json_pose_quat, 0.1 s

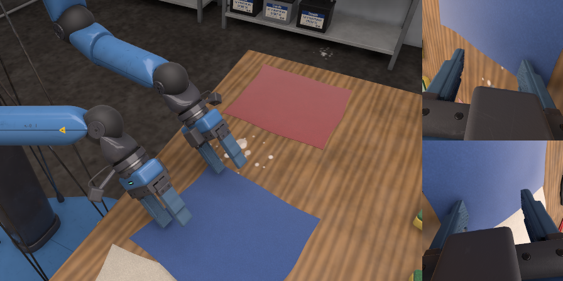R 600 -71 43, 70 -12 -70, 69 -12 71, 71. L 633 109 43, 70 -13 -71, -69 13 -71, 71. Camera 862 -418 667, -33 64 -69, 89 46 0
{"right": {"position": [0.600, -0.071, 0.043], "rotation": [0.293, 0.707, 0.594, 0.248], "gripper": 0.071}, "left": {"position": [0.633, 0.109, 0.043], "rotation": [0.246, -0.592, 0.709, -0.295], "gripper": 0.071}}

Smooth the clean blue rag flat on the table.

{"right": {"position": [0.597, -0.071, 0.039], "rotation": [0.293, 0.707, 0.595, 0.247], "gripper": 0.072}, "left": {"position": [0.630, 0.110, 0.039], "rotation": [0.245, -0.593, 0.708, -0.294], "gripper": 0.072}}
